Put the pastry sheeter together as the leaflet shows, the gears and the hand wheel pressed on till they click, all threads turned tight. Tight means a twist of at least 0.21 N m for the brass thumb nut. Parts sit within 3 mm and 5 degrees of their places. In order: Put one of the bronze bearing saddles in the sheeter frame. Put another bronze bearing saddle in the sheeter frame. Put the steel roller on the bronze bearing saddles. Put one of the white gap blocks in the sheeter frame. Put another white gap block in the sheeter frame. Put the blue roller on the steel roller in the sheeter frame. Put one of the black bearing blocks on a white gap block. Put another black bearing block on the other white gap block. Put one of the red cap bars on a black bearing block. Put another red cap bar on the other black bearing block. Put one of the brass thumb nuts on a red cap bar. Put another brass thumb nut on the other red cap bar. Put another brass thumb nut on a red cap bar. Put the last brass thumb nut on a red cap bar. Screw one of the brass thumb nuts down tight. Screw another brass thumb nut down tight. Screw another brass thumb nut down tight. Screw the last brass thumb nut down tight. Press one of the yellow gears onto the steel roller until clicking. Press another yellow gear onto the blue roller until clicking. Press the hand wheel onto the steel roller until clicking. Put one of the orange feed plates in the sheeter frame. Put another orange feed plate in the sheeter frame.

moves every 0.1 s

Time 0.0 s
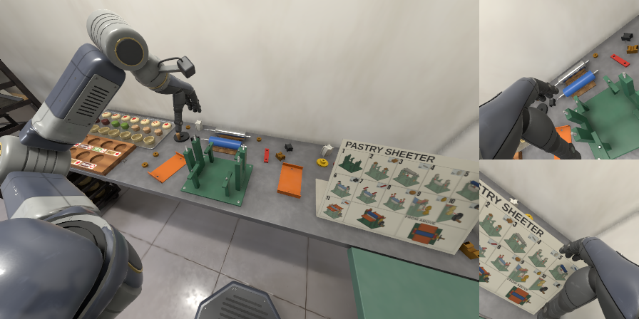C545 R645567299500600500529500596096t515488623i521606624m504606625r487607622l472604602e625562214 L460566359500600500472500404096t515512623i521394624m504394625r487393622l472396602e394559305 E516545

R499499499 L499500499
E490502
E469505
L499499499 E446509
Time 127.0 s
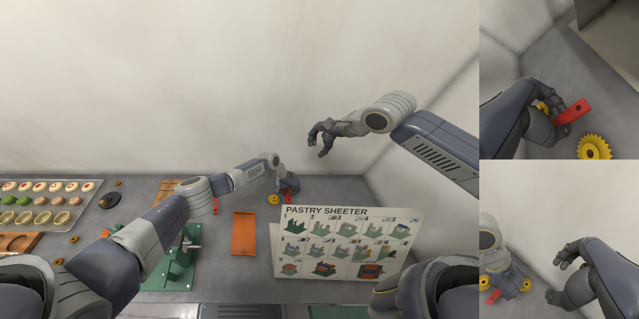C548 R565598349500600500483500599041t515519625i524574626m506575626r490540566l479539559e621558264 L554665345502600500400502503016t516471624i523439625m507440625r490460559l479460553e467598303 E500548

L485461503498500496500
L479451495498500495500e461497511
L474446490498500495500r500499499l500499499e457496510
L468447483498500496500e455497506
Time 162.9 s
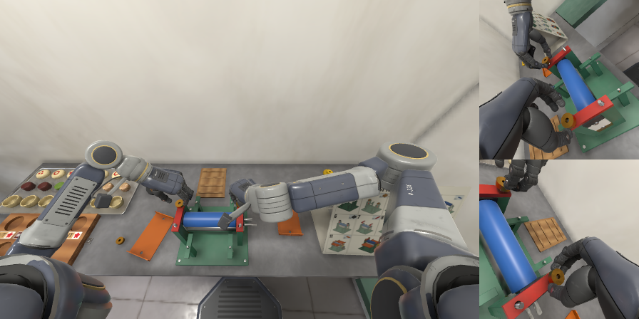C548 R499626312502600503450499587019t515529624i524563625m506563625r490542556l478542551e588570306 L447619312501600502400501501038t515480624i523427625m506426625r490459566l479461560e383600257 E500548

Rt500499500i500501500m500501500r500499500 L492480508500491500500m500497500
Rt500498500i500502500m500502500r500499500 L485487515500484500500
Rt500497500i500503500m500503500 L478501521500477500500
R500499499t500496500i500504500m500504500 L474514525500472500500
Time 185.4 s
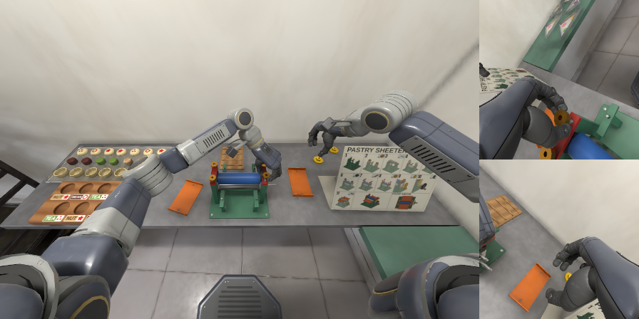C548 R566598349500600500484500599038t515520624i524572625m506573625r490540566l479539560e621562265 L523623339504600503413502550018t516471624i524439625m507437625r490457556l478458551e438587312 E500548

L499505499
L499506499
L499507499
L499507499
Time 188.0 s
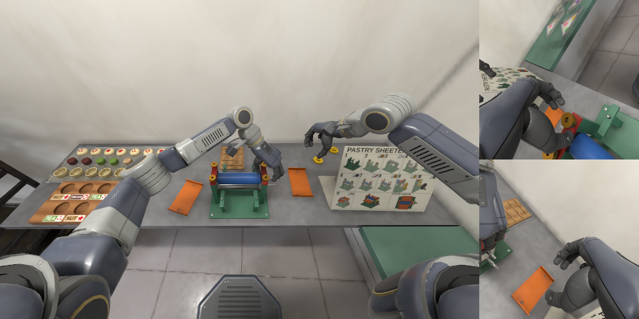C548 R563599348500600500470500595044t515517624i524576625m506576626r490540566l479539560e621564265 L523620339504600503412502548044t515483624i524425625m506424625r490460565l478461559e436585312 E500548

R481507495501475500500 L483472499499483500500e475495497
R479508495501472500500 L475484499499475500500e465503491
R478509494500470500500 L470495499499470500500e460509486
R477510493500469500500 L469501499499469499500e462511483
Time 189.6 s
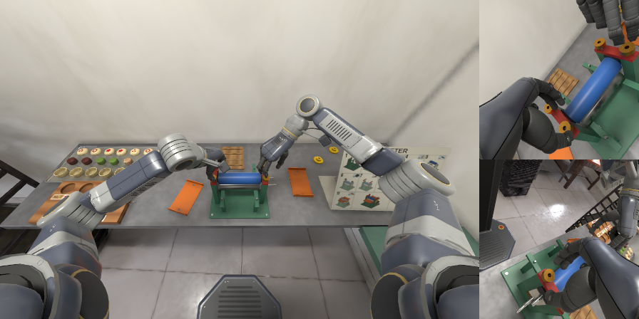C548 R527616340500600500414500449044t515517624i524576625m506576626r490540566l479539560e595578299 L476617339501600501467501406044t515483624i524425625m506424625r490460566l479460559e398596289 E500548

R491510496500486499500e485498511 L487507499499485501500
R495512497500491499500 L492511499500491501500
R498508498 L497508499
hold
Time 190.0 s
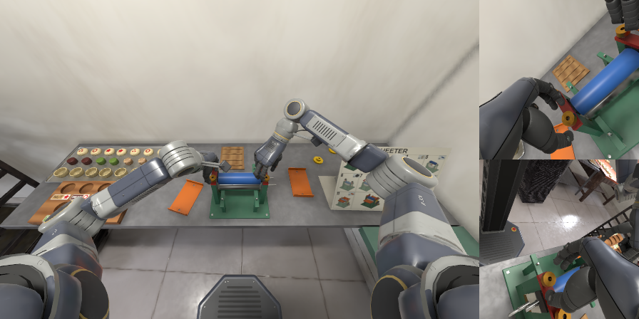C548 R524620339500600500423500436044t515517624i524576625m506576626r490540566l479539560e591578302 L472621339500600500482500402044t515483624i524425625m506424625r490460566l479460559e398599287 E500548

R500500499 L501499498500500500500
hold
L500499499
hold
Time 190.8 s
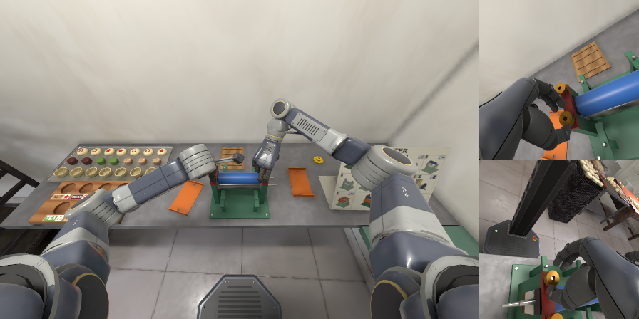C548 R524623340500600500459500409033t516525624i524573625m506572625r490540565l479539559e582576307 L473623339501600500527500404030t516474623i523428625m506428624r490460565l479461559e407600293 E500548

R499508499500456500500m500502501r500500501l500500501e466468519 L502509499500457501500t499507501i500497500m500497501r500500501l500500501e532487530
R499507499500461500500e469474514 L502508498500462500500i500497501e516452537
R499506499500466500500e474483509 L500506499500465500500t499513503e511436536
R500503499500478500500e483491505 L498503500500476500500t500506501r500500501e510456522
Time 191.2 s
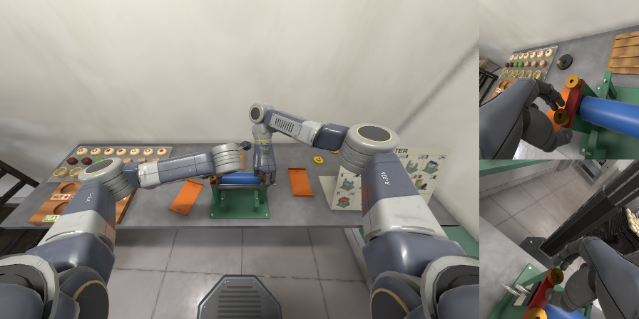C548 R524627340500600500514500401040t515519624i524574625m506574625r490540566l479539560e570565313 L473627339500600500574500432039t515480624i523426626m506426625r490460566l479461559e416585307 E500548

R500501498500491500500 L499500500500490500500t500502500
hold
hold
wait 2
L501500499
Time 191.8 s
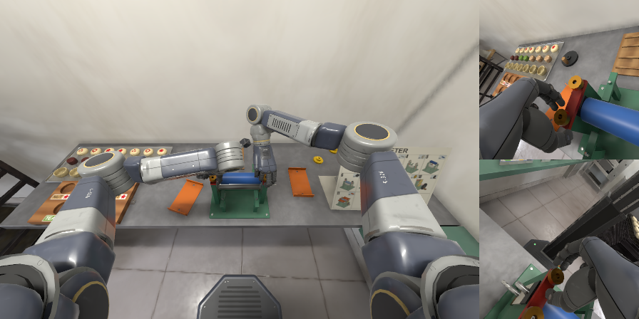C548 R524627339500600500517500402040t515519624i524574625m506574625r490540566l479539560e568563314 L473627339500600500576500435040t515481624i523426626m506425625r490460566l479461559e418580309 E500548

R501500499
hold
hold
hold
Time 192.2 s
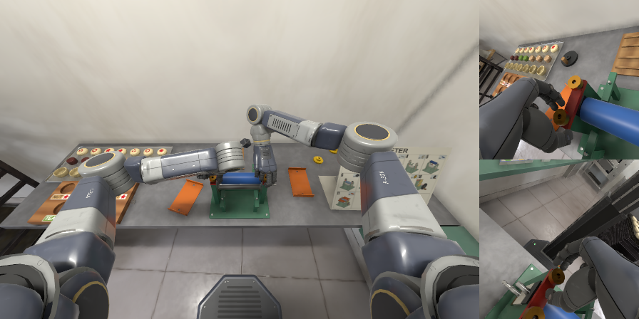C548 R524627339500600500517500401040t515519624i524574625m506574625r490540566l479539560e568564314 L473627339500600500576500435040t515481624i523426626m506425625r490460566l479461559e418581309 E500548

R500499499500501500500t500507500i500493500m500493500 Lt500493500i500508500m500507500e499495501
Rt500512500i500488500m500488500 L500500499500501500500t500488500i500513500m500512500e499490502
R500500499500502500500i500488500m500488500 L500499499500502500500i500513500m500512500e498489502
R500500498500504500500t500510501i500492500m500494500 L500499498500504500500t500489500i500507500m500508500e496490501
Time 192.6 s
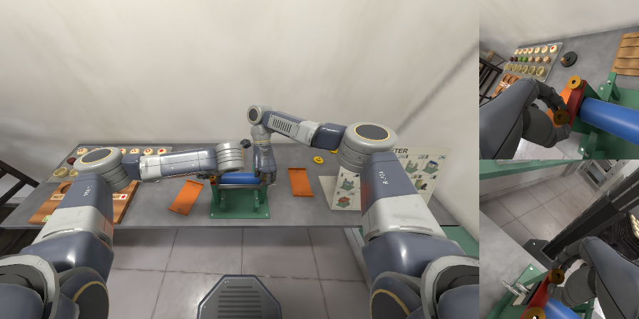C548 R524627339500600500516500401022t515528624i524565626m506565626r490540566l479539560e568564314 L473627339500600500575500434022t515472624i524436626m507434626r490460566l479461559e417578310 E500548

R500499499501510501500t500502499i499497499m500497498 L501499498500510500500t500500499i500503499m500502499e492485500
R501500499501517501500t501513496i499493497m500493496r500501498l500500498 L501500498500518500500t501490497i499507497m499506497r500500498l500500499e487478498
R501501499500527500500t503522491i498488495m499487494r500500497l501500497 L500500498500528500500t501481492i498513495m499511494r500500497l501500497
R501500499500536500500t504525490i498486495m499486494e524507491 L500500498500536500500t502475491i498515495m499514494e467485485
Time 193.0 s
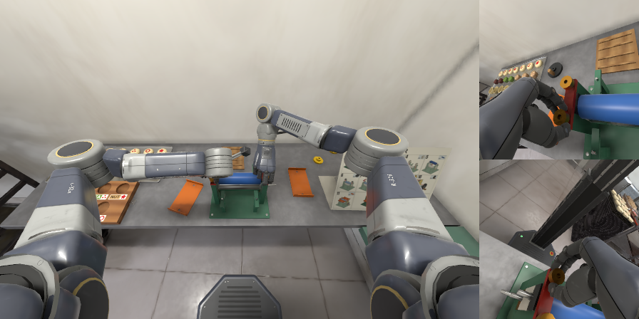C548 R524627339500600500490500401020t514530624i524564625m506565625r490541564l479539558e574566312 L473627339500600500555500417018t516470624i524437625m506435625r490460565l479461558e411570308 E500548

R501499499500540500500t503523492i498487496r500500497l501501497 L500499498500540500500r500500497
R500499498500541500500t503518494i498489497m500488496r500500497e533504485 L499499498500541500500t501476491i497515495m500514494r500500497l500500498
R500499498500541500500t503521493i498487496m500486495l500500498 L499499498500541500500l500500498
R501499499500541500500t503524491i497486496m500485494r500500497l500500498 L499499499500541500500r500500497l500500498
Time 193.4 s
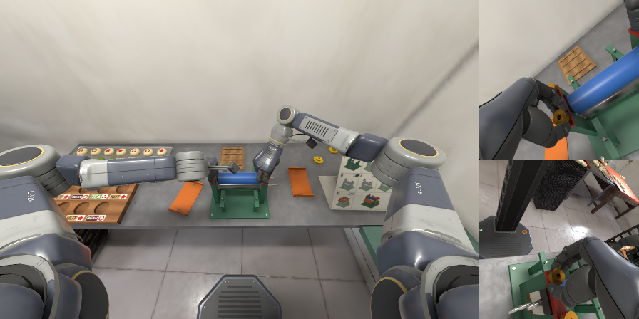C548 R524627339500600500434500425019t515530624i524563625m506565625r490540561l479540555e588567305 L473627339499600500498500400017t516469624i524438625m506436625r490460561l479461555e395565298 E500548

R501500499500541501500t503521492i497488496m500487494l500500498e534505476 L498499499500541499500i498515495r500500497l501499498
R501499499501540501500t503524491i497487496m500485494r500501497l500501498 L498500499500541499500
R501499499500537500500t503525490i498486495l500501498e527497477 L498500499500537500500r500499497l500499498
R501500499500534500500r500501498 L498500499500533500500
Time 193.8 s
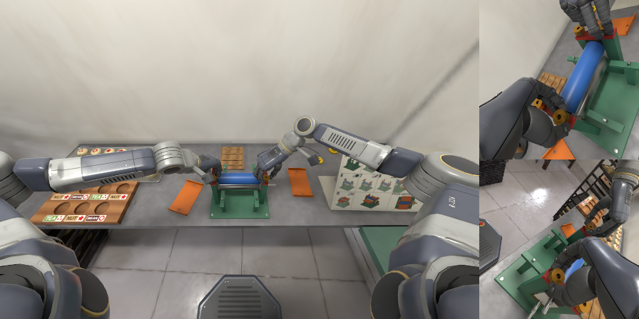C548 R524627339499600499402499481018t515530624i524563625m507565626r490541558l479541552e602569295 L473628339499600500437499422017t516469624i524438626m507435625r490459558l479459553e386559289 E500548

R501500499500532500500e518489483 L498500500500532499500
R501499499500531499500r499501499l500501499 L498499501500531499500r499499499l500499499
R501499499500531499500 L499499501500531500500e501525501
R501500499501531500500 L499499501500532500500
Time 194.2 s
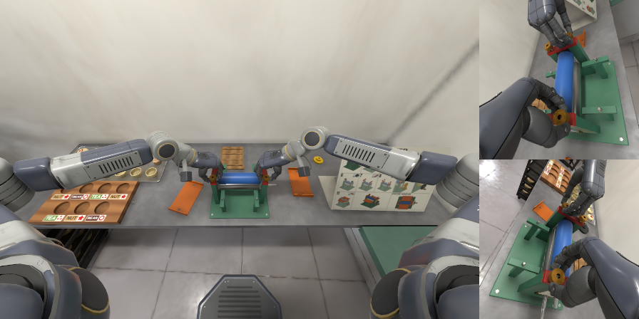C548 R524627339500600499402500522018t515531624i525563625m507565626r490542557l478542551e609562288 L472627339499600500412499453017t516470624i524438626m507436625r490459557l478459552e385562287 E500548

R500500499501531499500t504525490m498484493r500501499e500463497 L499499501500532499500m499514495r500498499
R501500499500531499500t504524491 L499499501500531499500
R501500499500529499500i497487496r500501499e492467503 L499499501500529500500
R501500498500527500500t504525490i497486495e496491502 L500500501500527500500
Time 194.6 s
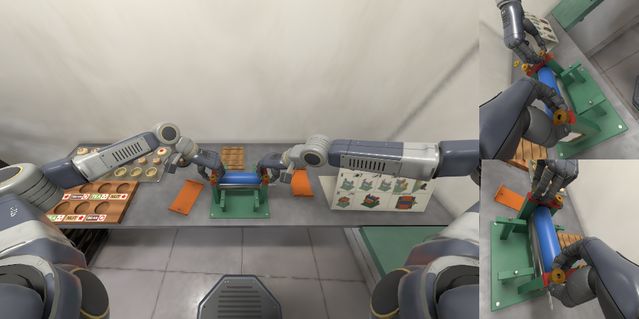C548 R524627339500600500425500566018t515531624i525563625m505564626r490543556l478542551e608547287 L473627339500600500400500503017t516469624i524438626m506436626r490457556l478458551e389571291 E500548

R501500498499527500500e503518501 L500500501500528500500
R501501498499533499500e502538505 L500499501500534500500
R501500499500539499500 L500500502500539501500e530499527
R501500499500542499500 L501500502500541501500t499475490
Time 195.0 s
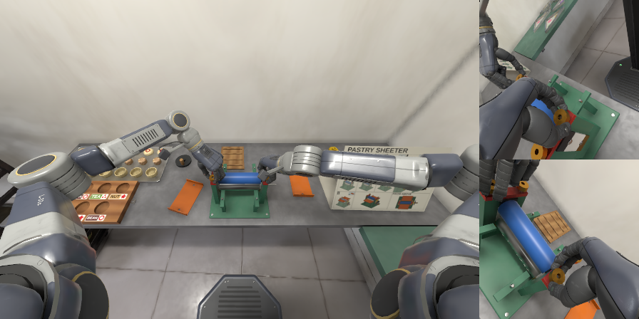C548 R524627339499600500467500594018t516531623i525563625m505564626r490543556l478542551e608557289 L472627339500600500415500552017t517469624i524438626m506436626r490457556l478458551e398572300 E500548

R501500499500542499500 L501500501500541500500e537495527
R501500499500542499500 L501499501500541500500
R500500499500542499500 L502499501500541500500
R500500499499541499500t502521493i497488496m501487495e459505529 L502500501500541500500e538490519
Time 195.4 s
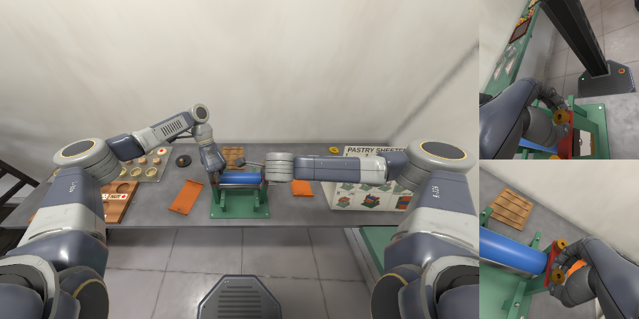C548 R524627339499600500529500596018t516531623i524563625m505564625r490543556l478542551e596565301 L472627340500600500460501592017t516469624i524438626m506436626r490457556l478458551e413571309 E500548

R501500499499541499500t502516495i497490497m501489496 L502500501501541500500
R501500498500541499500t502519494i497489497m500487495e461503521 L503499501501541500500e534488513
R500500498500537500500t502517495i498490497m499489496e466491517 L503499500500538501500e532484511
R500500498499522500500t501520493i498488496m499487495 L503499500500523501500
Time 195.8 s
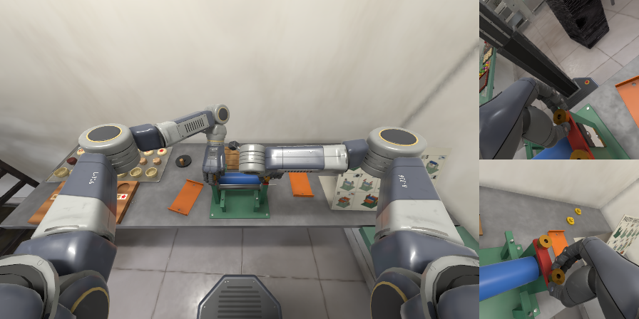C548 R524627339500600501575500566019t516530624i523563626m506564626r490543556l478542551e580564310 L473627340500600500515500599017t516469623i524437626m506435626r490457556l478458551e426565315 E500548

Rt502523492i498487495m500486494 Lt499476491m499514493
Rt502525490i498485495m500485493
hold
Rt502528488i498484494m499483492 Lt500474489i497517493m500516493
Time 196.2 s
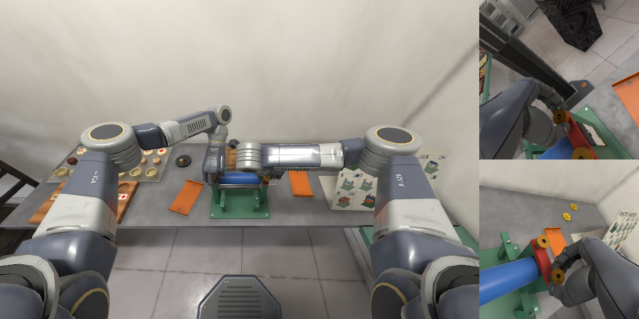C548 R524627339500600500577500564018t516531624i524563625m507564625r490543556l478542551e579564310 L472627340500600500518500598017t516469623i524438626m506435625r490457556l478458551e428564315 E500548

Rt502530487i497483494m499482492 Lt500471488i496518493m500518493e502505500
Rt502531487e498497500 Lt500471487m499518492e502509500
Rt502526489i497485494m499484493 Lt500474490i497516494m499515494e503512500
Rt500511496i499493498m499493497 Lt500489497i500507498m499507498
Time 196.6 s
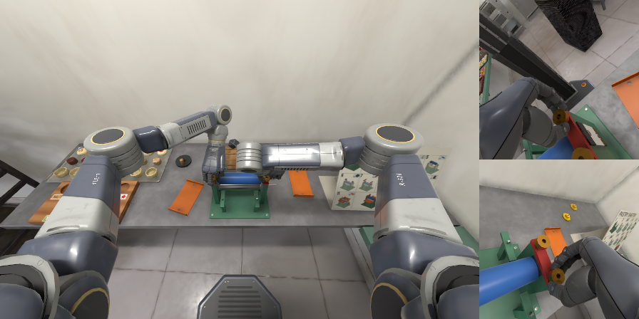C548 R524627339500600500577500564018t517531624i524563625m506564626r490543556l478542551e579563311 L473627340500600500518500598017t515469623i524438626m506435626r490457556l478458551e428567315 E500548

Rt500499500i501500500m500501500e500492501 Lt501501500i501500500m501500500
R501500498500498500500t500498500i500502500m500502500 L503499499500499500500t501502500i500498500m500499500
R501500498500497500500t500497500i500503500m500503500e499491500 L502500499500498500500t500503500i500497500m500498500
R500500498500495501500t500497500i500504500m500504500e501491499 L502500499500496500500t500504500i500497499m500497499
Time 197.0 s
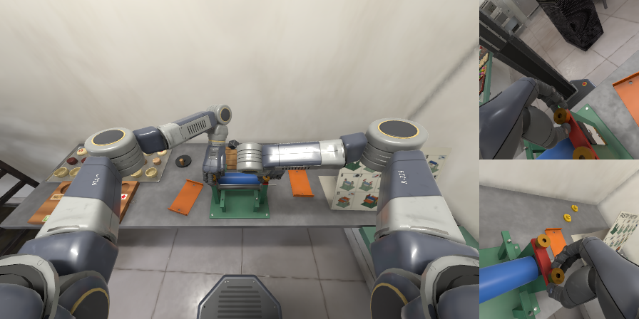C548 R524627339500600500575500566024t517528624i525566626m506567626r490543556l478542551e578559311 L473627340500600500516500599023t516471624i525434626m507432626r490457556l478458551e427567315 E500548

R501500499500492501500t499490500i499510499m500508499r500500503l501498502 L501499499500492500500t500510500i499490499m500491499r500502504l500501501
R501499499500479500500t499492501i499510500m500507500r500499504l501497503 L500499499500478500500i499489499r500501503l501503503
R501499499500464500500i499506500r500498507l500498505 L499499499500464500500t500506501i498492500m499496500r500502507l501502505
R500499498500457500500t499498500i500501500 L499500498500457500500i499498500l500501503e469511487
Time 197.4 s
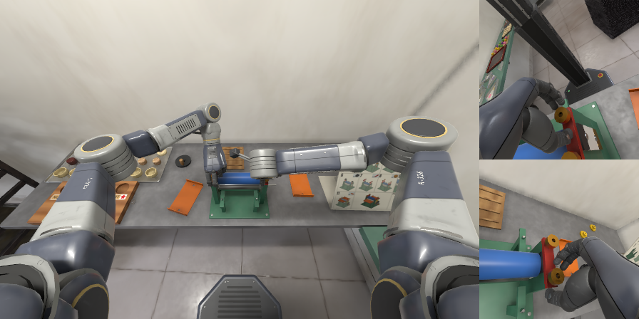C548 R524628338500600499544501590041t516519625i524576625m506575626r490541561l478539555e585556307 L473627340500600500477500597041t515480624i524423625m506424625r490459561l479461555e421570312 E500548

R500499498500455500500r500500504l500500502 L499500497500455500500i500502500r500500504l500500502
R501499499501455501500i500499500r500500502l501500502 L499499498500455500500i500502500m500501500r500500502l500500502e462509479
R501500499501455501500r500500502 L499499498500455500500r500500502
R501499499500456500500e528485472 L499499498500456500500e464508474
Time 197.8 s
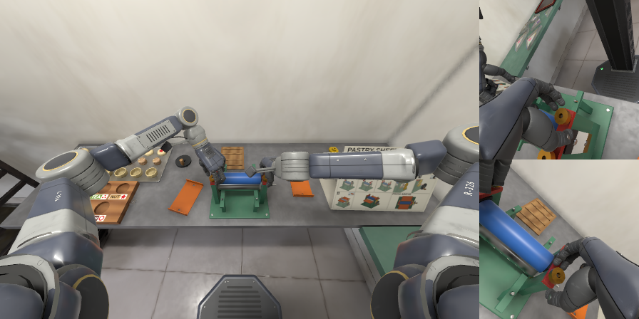C548 R524628338500600500478500598040t515519624i524575625m506575626r490541564l479539557e601552295 L472627340500600500420500561040t515480625i524425625m506426625r490459564l478461557e405575304 E500548

R501500499499458500500r500500502l500500502 L499499498500458500500r500500502l500500502
R501499500500463501500r500499501 L499500498500463500500r500501501e473503476
R501498501501469501500l500500502e507489489 L499500498500469499500
R501498501501473501500e505503494 L500499499500473499500l501500501
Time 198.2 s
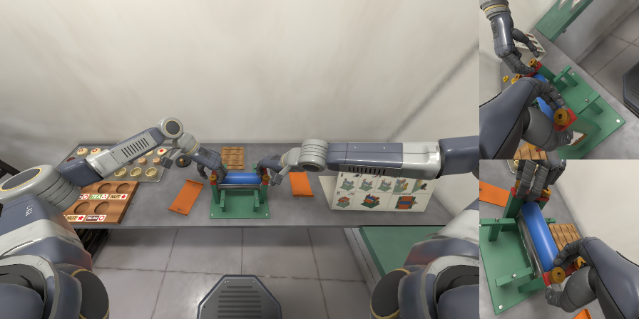C548 R525627339500600500432500573040t515519624i524575625m506575626r490540566l479539559e607544288 L472627340500600500401500512039t515480625i524425625m506426625r490460566l478461559e393576294 E500548

R501500500500474501500 L500499499500474500500
R501500500500473500500 L500499499500474500500
R500499500500472500500 L500500498500473500500e488490488
R500499499500471500500 L500500498500472500500
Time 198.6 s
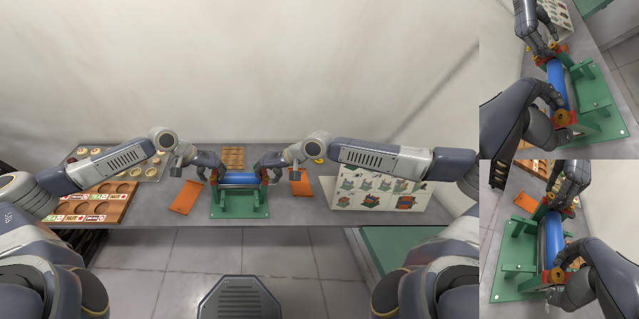C548 R525627339500600500411500546040t515519624i524575625m506575626r490540566l479539560e610554286 L472627340500600500403500477039t515480625i524425625m506426625r490460566l479461560e386574287 E500548

R500500499500468500500 L500500498500469501500e492490492
R499500499501465500500 L500500498500465501500
R499499499501464501500e484521517 L501500498500464500500
R500500499500464500500 L501499498500464500500
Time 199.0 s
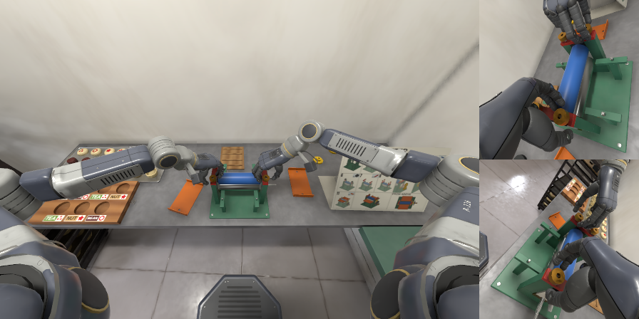C548 R525627339499600500400499490040t515519624i524575625m506575626r490540566l479539560e606566291 L472628339499600499430499429039t515480625i524425625m506426625r490460566l479461560e384568285 E500548

R500500500500463500500e475507524 L501499498500463500500
R500500500500460500500 L501499499501460500500
R500499500501457499500e464501528 L501499500501456500500
R499499499501455499500e460496528 L501499501501454500500
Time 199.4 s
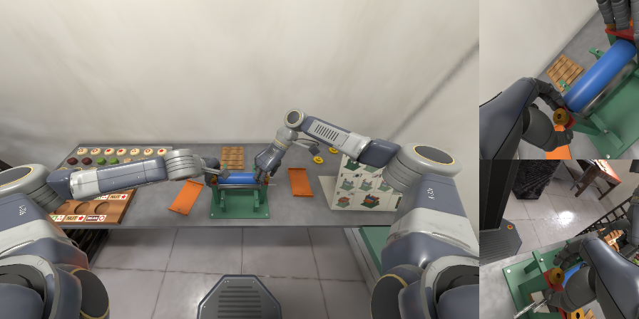C548 R525628340500600500425500434040t515519624i524575625m506575626r490540566l479539560e594569301 L473628339500600500484500401039t515480625i524425625m506426625r490460566l479461560e390573292 E500548

R500500499500454500500 L501499500500454500500
R500500499500455500500e458495522 L501500499500454500500
R499499499501455500500 L501500499500454501500
R500499499501455499500e462491515 L501500498500454501500e543498528
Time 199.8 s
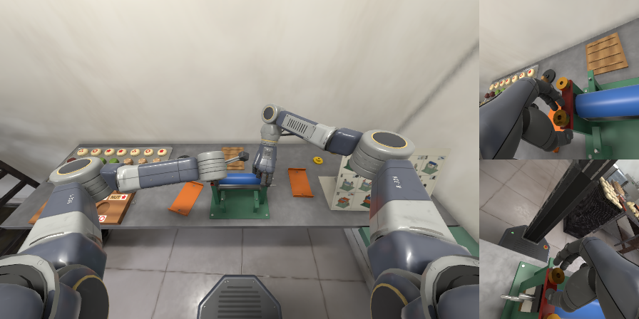C548 R524628339499600500484500401040t515519624i524575625m506575626r490540566l479539560e577567311 L473628339501600500550500414039t515480625i524425625m506426625r490460566l479461560e407580303 E500548

R500500499500457499500 L501500498499457501500e539482526
R499499499500472500500 L500498499500472501500e525483516
R499499498500490500500 L500499499500489500500
hold
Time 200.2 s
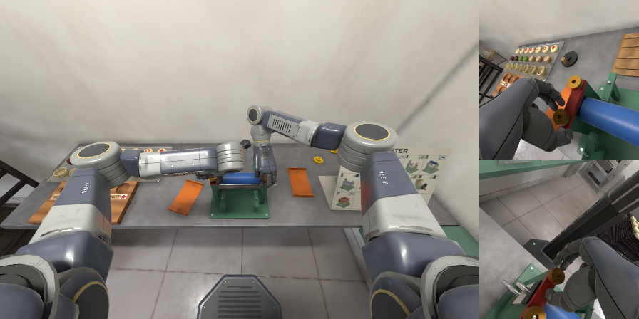C548 R524627339500600500517500401040t515519624i524575625m506575626r490540566l479539560e568563314 L473627339500600501576500435039t515480625i524425625m506426625r490460566l479461560e417574310 E500548

hold
Rt500503501i500497500m500496500 Lt500496500i500503500m500504500e501496501
R501500499500501500500t500511501i500488500m500487500 L500500499499501500500t500488500i500511500m500512500
R501500499500502500500t500511500i500488500 L500500499500502500500t499488500i500511500m500512500e500492501
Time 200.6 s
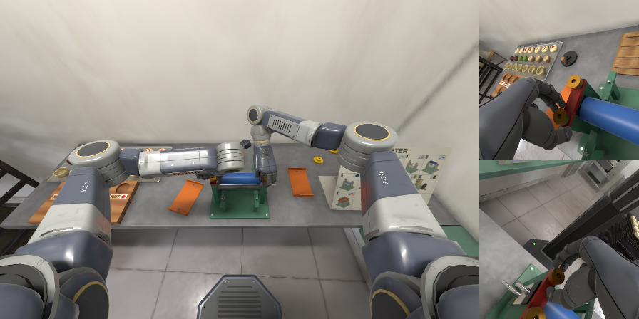C548 R524627339500600500516500401034t515522625i524571626m506570626r490540566l479539560e568563314 L473627339500600500576500435032t516477625i524429625m506430626r490460566l479461560e417573311 E500548

R500500499500504500500t500513500i500487500m500488500 L500499499500504500500t499488500i500512500m500512500e498494500
R500499499501510500500t500503498i499500499m500499498 L501499498500510500500t500499499i500499500m500501499e494495498
R501499500501518500500t501512496i498496498m500495496r500501498l500500498 L501500498500517500500t501490496i499502498m500505496r500499498l500500498
R501500500500528500500t503522491i498491495m499490493r500500497l501500497 L501500498500528500500t502481492i498507497m500510494r500500497
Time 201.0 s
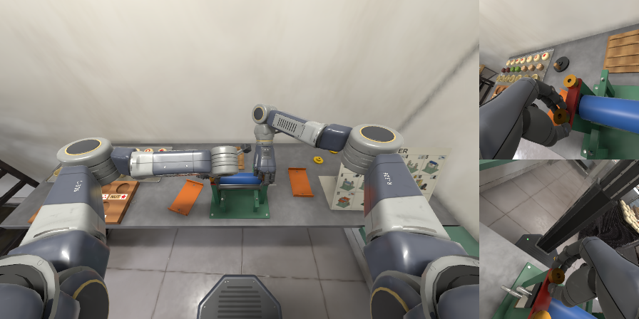C548 R524627340500600500501500400022t514529624i524566625m506566626r490540565l479539559e571564313 L473628339500600500566500425021t516470624i524434625m506434626r490460565l479461559e414570310 E500548

R501500499500536500500t504525491i498487496m499487494e526506491 L500499499500537500500t502476490i498512496m499514494l501500497e466487483
R501499498500540500500t504524491i498485495m499485494r500500497l501501497 L500499499500540500500t501481493i499510497m500512495r500500497
R501499498500541501500m500486495r500500497e535505484 L500498499500541500500t500484495i499508498m500511496r500500497l501499497e463486475
R501499498500541501500m500487495l500500498 L500498499500541499500t500483494i499508498
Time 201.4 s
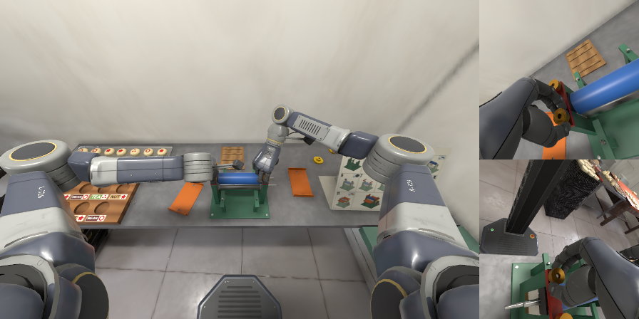C548 R524628339500600500440500420019t515531624i523565625m506564625r490540561l479540555e585567307 L473628339499600499505499400019t516469624i524435625m506435625r490460561l479460555e399565301 E500548

R502499498500541500500t503525491r500500497l500500498 L500499499500541499500t500483495r500500497l500500498e467487471
R501499498500541500500e534501477 L500499499500541499500t500480494i499509498m500511496l500500498
R501499498500540500500r500501497l500501498 L500499499500540500500t499483495i499507498m500510497r500499497l500500498
R501499498500536500500 L500499499500536500500t500480493i498509497m500511496l500499498e489481486
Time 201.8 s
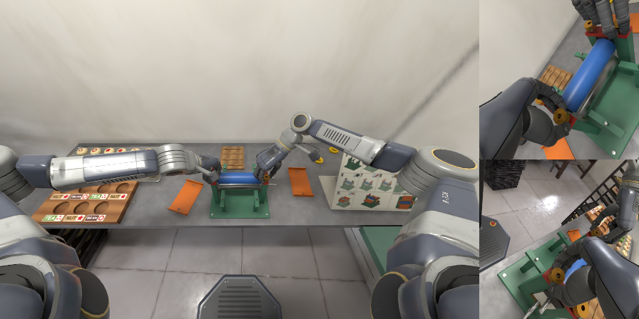C548 R525627339500600500405500468019t515531624i523565625m506564625r490541558l479540553e599567297 L472627339499600499448499415019t516469624i524435625m506434625r491460558l479460553e388558290 E500548

R501499498500532501500 L500499499500533499500t499483494i498508498l500499498
R501499498501530500500r500501498l500501498 L500500499500531499500t500479492i498510497m499513495r499499498
R501499498501529500500e515486485 L500499500501529500500m499512495l500499499
R501499498500529500500 L500499500501529500500t499482494i499508498m500511496r499499499e497528499
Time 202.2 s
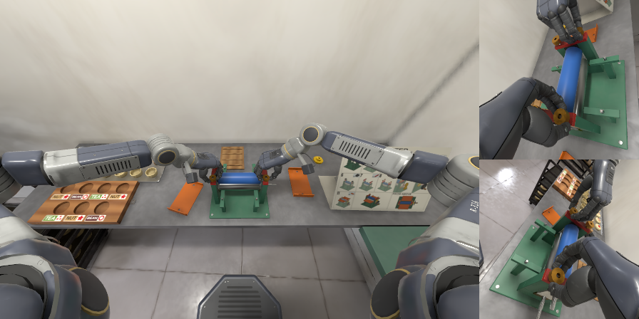C548 R525627339500600500400500508018t515531624i523565625m506564625r490541556l478541551e608564289 L472627339499600500419499441018t516469624i524435625m505435625r490459556l479459551e385554288 E500548

R500499498500530500500r499502499 L500499500500530499500t499481493i499509497r500498499e499545499
R500499498500530500500 L500499500500532499500t499478492i499510497m500512495
R501500499500531500500e493455501 L501499500500532500500t500475490i498512496m500513494
R501500498500529499500e488459505 L501499500500530500500
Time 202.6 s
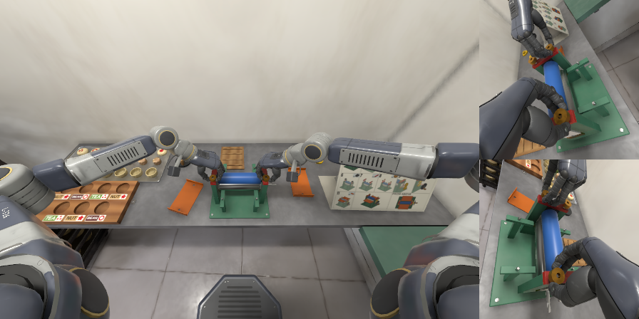C548 R525628339499600500414500551018t514531624i523565625m506564625r490543556l478542551e609549287 L472628339500600500401500483018t516469624i524436625m506435625r490457556l478458551e387569289 E500548

R500500498500527499500e493482504 L501499499500528500500
R500500498500526500500e500503502 L501499499500526501500
R500500498500528500500 L501499500500528501500
R500500498500532500500 L501499500500532500500
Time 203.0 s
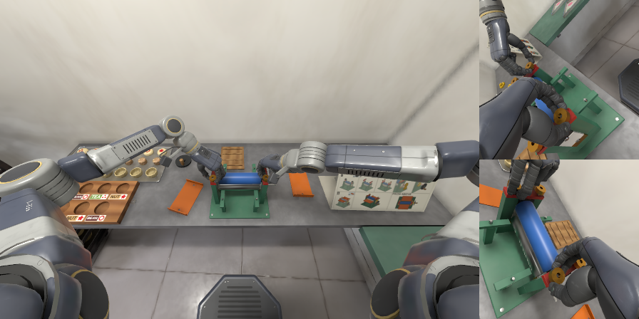C548 R524628339500600500441500581018t514531624i524565625m506564625r490543556l478542551e607547288 L472628340500600500403500524018t517469624i524436625m507435625r490457556l478458551e393573295 E500548

R500500498500535500500 L501499499500535500500
R500499499500538500500e483520521 L501499499500539501500e533495527
R500499499500541499500 L502499499500541501500e537488528
R499499499500542499500 L502499500500542501500e539487525
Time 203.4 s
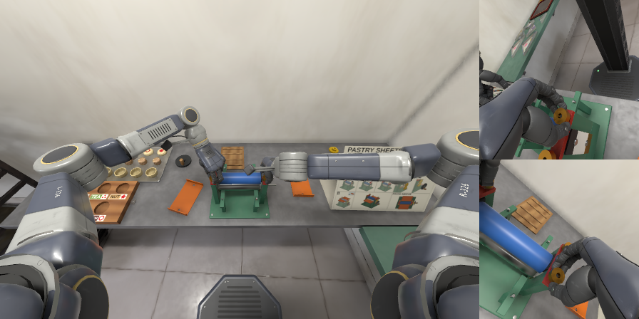C548 R524627339499600500501500600018t514531624i524565625m506564625r490543556l478542551e601555296 L472628340501600500436501577018t517468624i524435625m507435625r490457556l478458551e406571305 E500548

R499500499500542499500 L501499499500542501500t498476490
R500500499500542499500e462515526 L501499499500541501500e538492518
R500499499500541499500 L502499499500541501500
R500499500499541499500e463511520 L502499499501542501500e534491512
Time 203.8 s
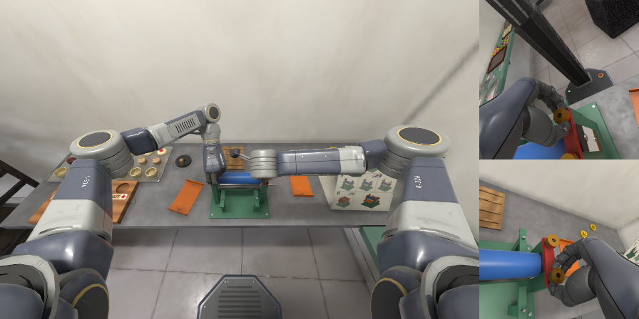C548 R524627339499600500559500581018t515531624i524565625m506564625r490543556l478542551e587561307 L473628340501600500493500600018t516468623i524435625m507434625r490457556l478458551e421567313 E500548

R500500499499535499500e467499516 L502499499500536501500e529487509
R500499499500519499500 L502499499500520501500
R500499499500506500500
R500499499500501500500 Lt499478491m499515494
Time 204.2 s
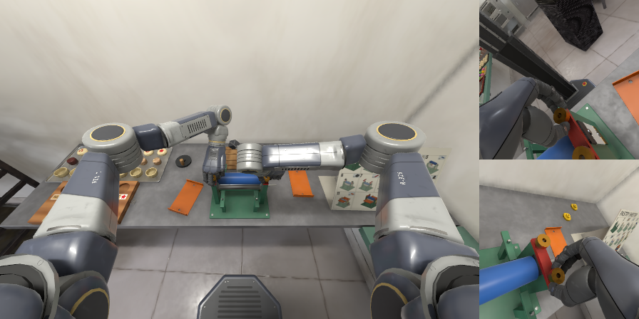C548 R524628339500600500577500564018t514531624i523565625m506564625r490543556l478542551e578561311 L473628340501600500518500598018t516468623i524435625m507434625r490457556l478458551e428564315 E500548

hold
Rt503515495i499491497m500492497 Lt499486496i498508498m499509497
Rt500503500i500499500m500499500 Lt500498500i500501500m500501500
R501499499500499500500t500499500i500501500m500501500 L501499499500499501500t500501500i500499500m501499500
Rt500498500i500503500m500502500 Lt500502500i500498500m501497500
R500500499500497500500t500497500i500503500m500503500 L501499498501498501500t500503500i500497500m501497500
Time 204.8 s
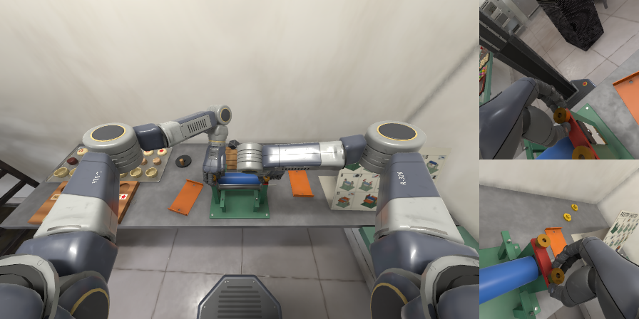C548 R524628339500600500576500565023t514528624i524567625m506566625r490543556l478542551e578561311 L473628340500600499517501599022t516470624i525433625m507432626r490457556l478458551e428564315 E500548

R500500499500494500500t500493500i500506500m500506500r500499501l500499501 L500499498501494500500t500508500i500494500m500495500r500501501l500501501
R501499499500486500500t500491500i500507500m500508500r500499502e509491496 L500499499500486500500t499510500i499492499m500494499r500501502l501502503
R501499499500472500500i500505500r500498506l501498505 L499500498500472500500r500502506l501502505
R501500498500460500500t501496500r500499504l501499504e533486483 L499500498500460501500i499498500r500501504e472507490
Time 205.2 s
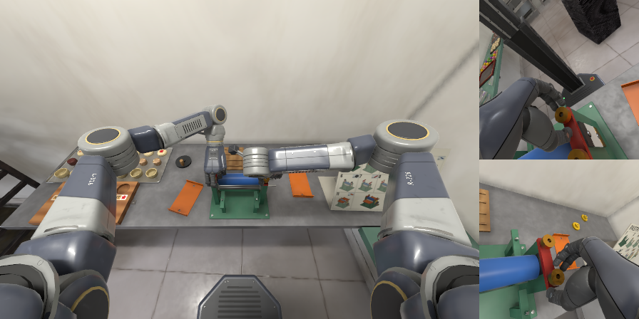C548 R524629339500600500559500581038t514520624i524574625m506573625r490542558l478540552e583559308 L473629340500600500493500600038t515479624i524425625m507426625r490458558l479460554e423567313 E500548

R501500497500455500500r500497504l501498504 L498500498500455500500r500503504
R501499498501455501500r500499505l500500504e539486472 L498499498500455500500r500502503l500500502e462507482
R501499499501455501500 L499499498500455500500r500501503
R501499498500455500500e531485471 L499499498500455500500r500500502l500500502e462504477
